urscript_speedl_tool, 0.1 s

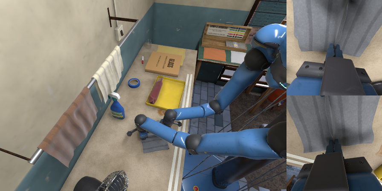R 126 988 510, -14 99 -4, -23 1 97, 7. L -7 989 485, 6 100 1, 23 0 -97, 8. Base. Camera 1845, -1 75 66, 100 1 0

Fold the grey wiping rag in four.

speedl(in_tool([0.006, -0.003, -0.023, 0.00, 0.00, 0.00]), a=5) # right
rq_move(243) # right
speedl(in_tool([0.002, 0.000, -0.023, 0.00, 0.00, 0.00]), a=5) # left
rq_move(242) # left
set_base([0.000, 0.000, 0.00])
